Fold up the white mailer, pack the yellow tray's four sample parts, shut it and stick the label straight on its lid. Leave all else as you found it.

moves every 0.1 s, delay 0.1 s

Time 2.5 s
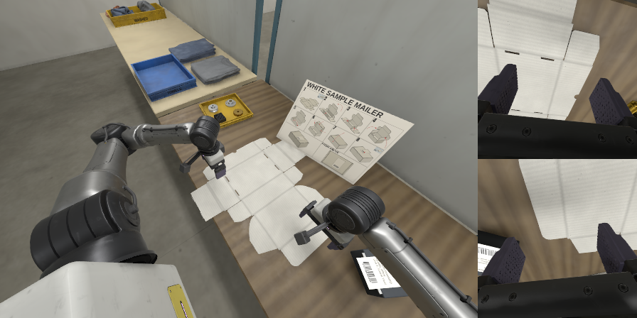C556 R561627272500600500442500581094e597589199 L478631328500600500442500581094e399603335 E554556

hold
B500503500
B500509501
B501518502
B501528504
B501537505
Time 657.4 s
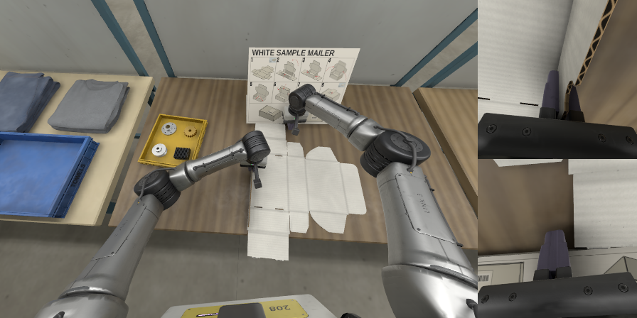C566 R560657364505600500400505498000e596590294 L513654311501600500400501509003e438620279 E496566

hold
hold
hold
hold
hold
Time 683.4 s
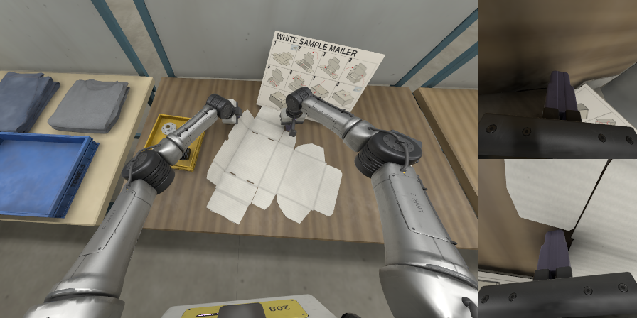C566 R559660364505600500400505498000e593592295 L499653375538583541501456590000e438605288 E496566

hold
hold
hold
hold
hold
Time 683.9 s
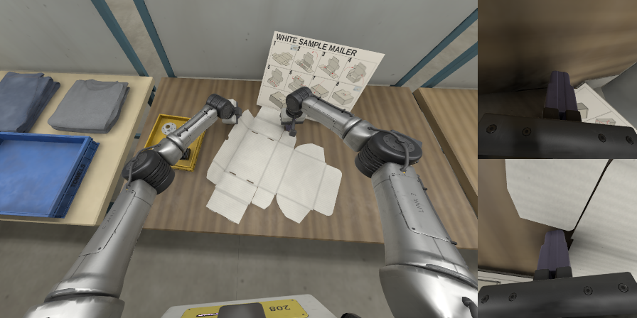C566 R559660364505600500400505498000e593592295 L499653375538583541501456590000e438605288 E496566

R499500500500500500500
hold
R500500500
hold
hold
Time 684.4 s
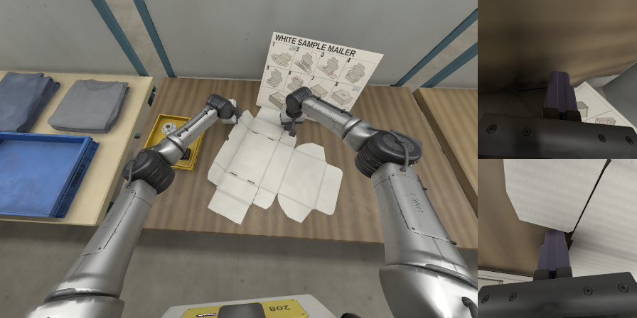C566 R559660364505600500400505498000e593592295 L499653375538583541501456590000e438605288 E496566

hold
hold
hold
hold
hold
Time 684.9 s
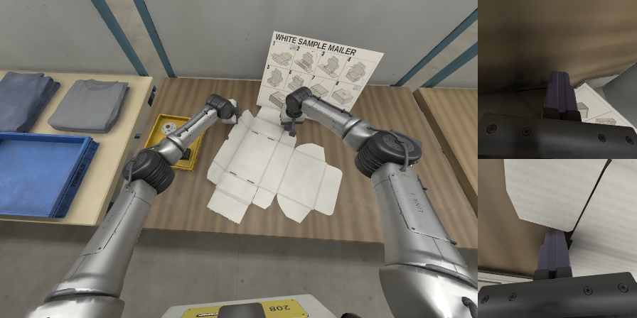C566 R559660364505600500400505498000e593592295 L499653375538583541501456590000e438605288 E496566

hold
hold
hold
hold
hold
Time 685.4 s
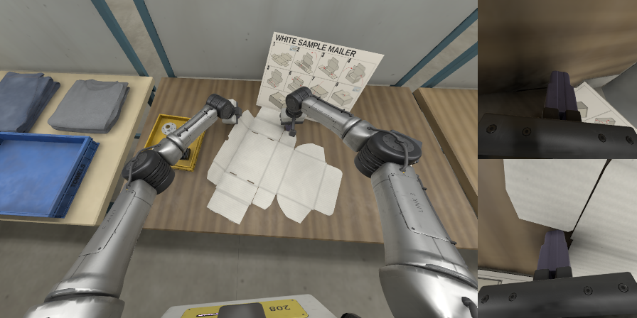C566 R559660364505600500400505498000e593592295 L498653375538583541501456590000e438605288 E496566

hold
hold
hold
hold
hold
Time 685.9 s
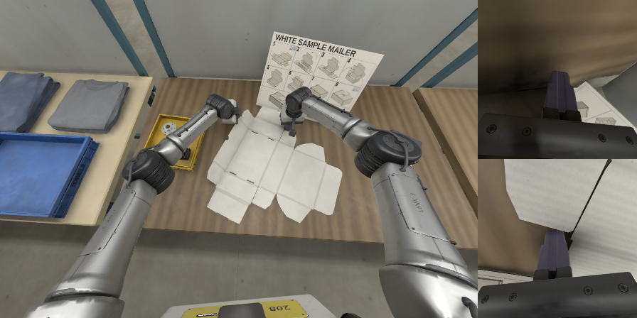C566 R559660364505600500400505498000e593592295 L499653375538583541501456590000e438605288 E496566

hold
R508498502500494500500
R515497505499488500500
R517498508498480500500
R514499509498472500520
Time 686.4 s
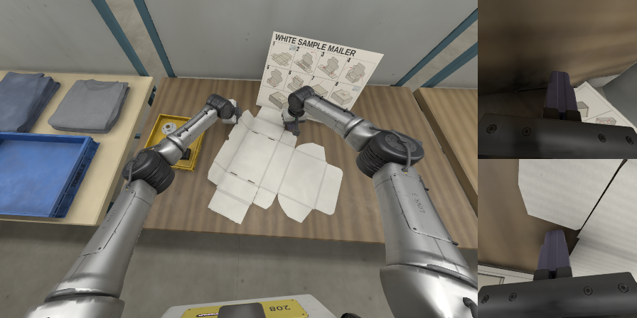C566 R563659366505600500401505486000e594592295 L499653375538583541501456590000e438605288 E496566

R508500507498466500500
R504500505498463501540
R502500504498461501500e496496503
R501500503498460500540
R499500502498461500540
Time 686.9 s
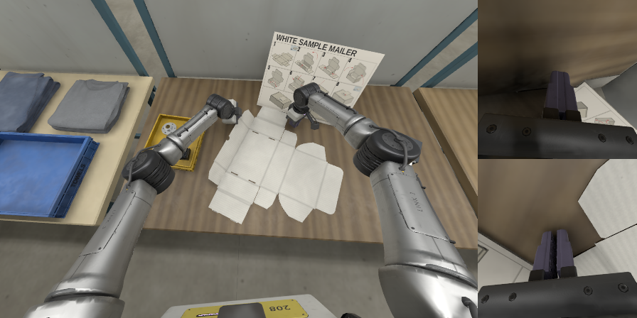C566 R566659369504600499432502427014e591591296 L499653375538583541501456590000e438605288 E496566

R497500501498465500540
R494501502498479500539
R492502503499493500540
R494502502500499500534
R498501501
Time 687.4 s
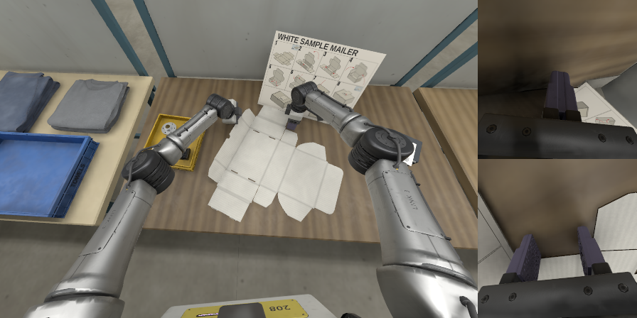C566 R562663370505600498466500406059e586594296 L497656375538583541501456590000e436608288 E496566

hold
hold
hold
hold
hold
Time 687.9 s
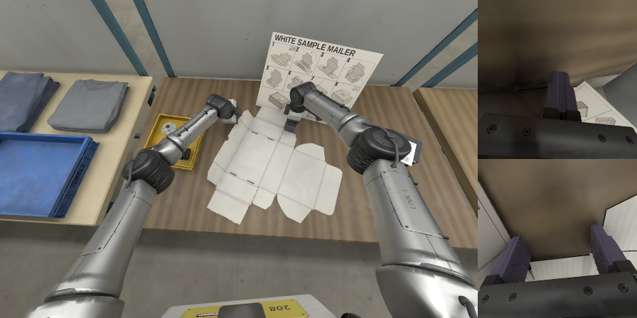C566 R562663370505600498466500406079e586594296 L497656375538583541501456590000e436608288 E496566

R500500500
hold
hold
hold
hold
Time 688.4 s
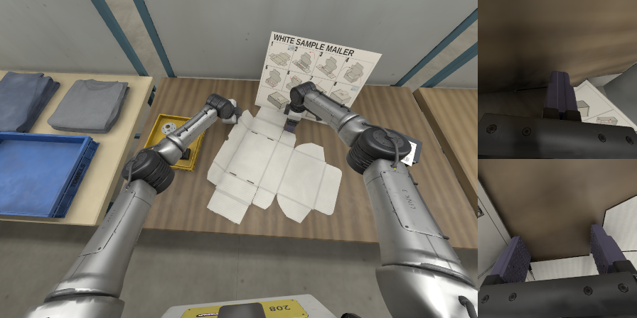C566 R562663370505600498466500406079e586594296 L497656375538583540501456590000e436608288 E496566

hold
hold
hold
hold
hold
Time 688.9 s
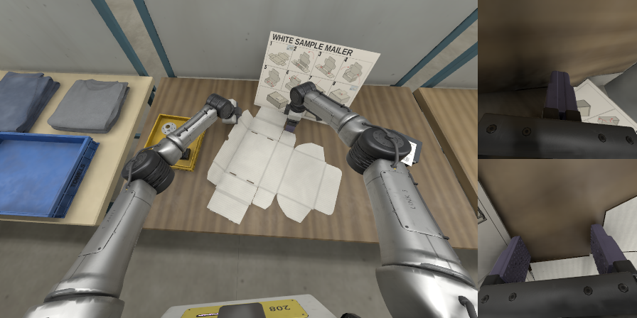C566 R562663370505600498466500406079e586594296 L497656375538583540501456590000e436608288 E496566

hold
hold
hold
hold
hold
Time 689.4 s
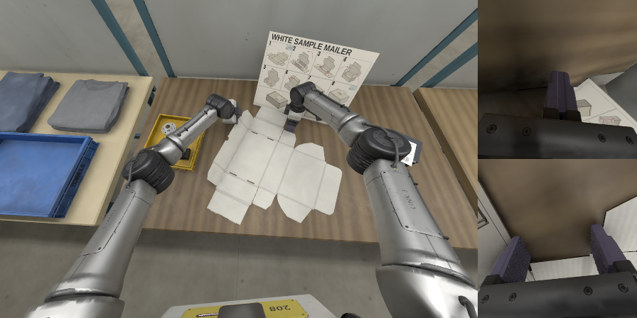C566 R562663370505600498466500406079e586594296 L497656375538583540501456590000e436608288 E496566

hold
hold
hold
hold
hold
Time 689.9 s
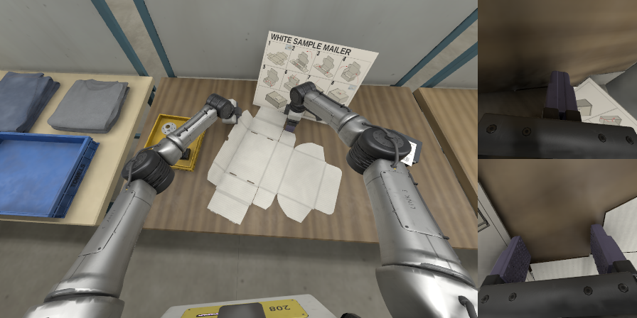C566 R562663370505600498466500406079e586594296 L497656375538583540501456590000e436608288 E496566

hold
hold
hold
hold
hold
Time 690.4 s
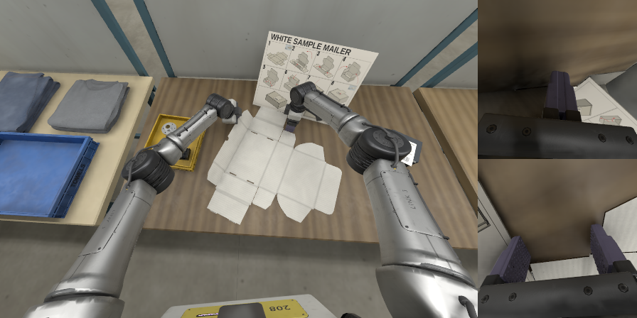C566 R562663370505600498466500406078e586594296 L497656375538583540501456590000e436608288 E496566

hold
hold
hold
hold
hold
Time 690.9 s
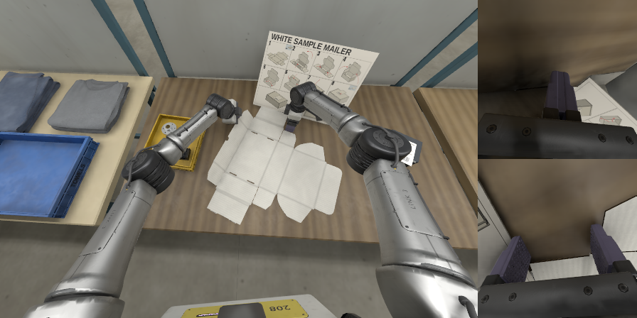C566 R562663370505600498466500406079e586594296 L497656375538583540501456590000e436608288 E496566

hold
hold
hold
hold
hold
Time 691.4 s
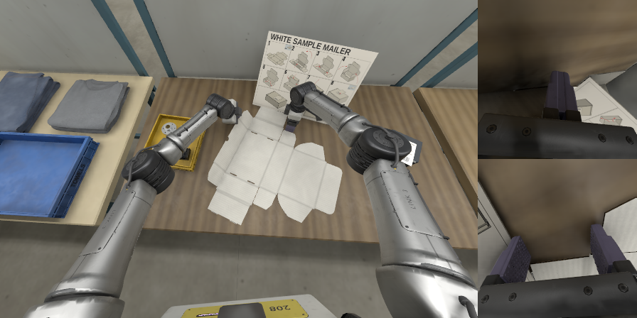C566 R562663370505600498466500406079e586594296 L497656375538583540501456590000e436608288 E496566

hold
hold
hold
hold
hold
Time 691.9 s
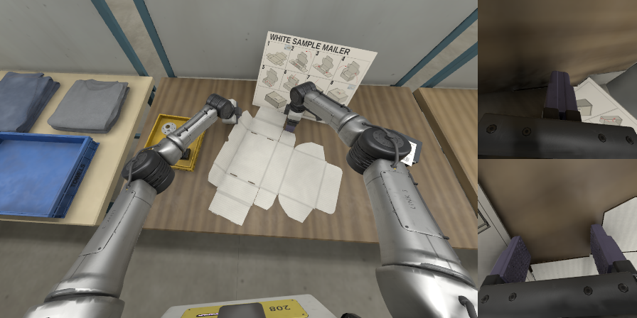C566 R562663370505600498466500406078e586594296 L497656375538583540501456590000e436608288 E496566

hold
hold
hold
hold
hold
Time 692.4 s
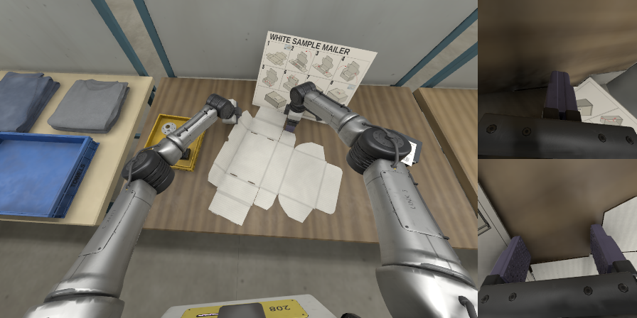C566 R562663370505600498466500406078e586594296 L497656375538583540501456590000e436608288 E496566

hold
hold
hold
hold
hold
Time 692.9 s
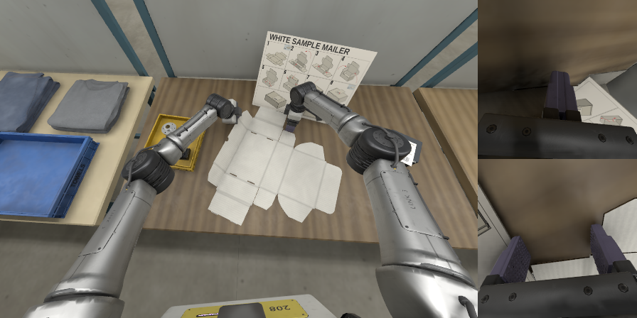C566 R562663370505600498466500406079e586594296 L497656375538583540501456590000e436608288 E496566

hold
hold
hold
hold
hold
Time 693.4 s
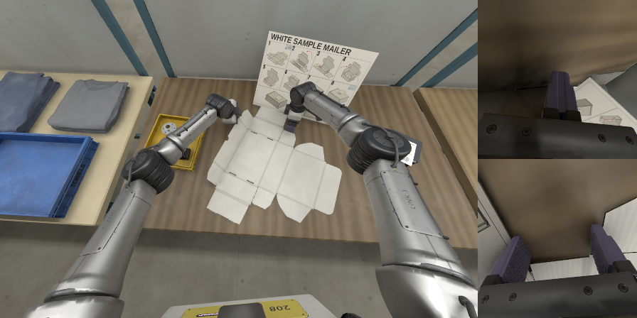C566 R562663370505600498466500406078e586594296 L497656375538583540501456590000e436608288 E496566

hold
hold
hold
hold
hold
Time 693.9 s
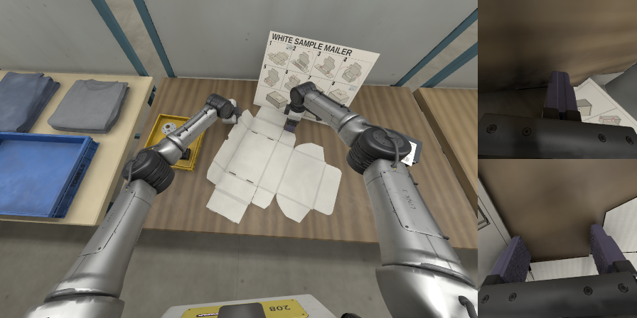C566 R562663370505600498466500406078e586594296 L497656375538583540501456590000e436608288 E496566

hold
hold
R500500498500497500500
R499500497500495500500
R499501497500494500500
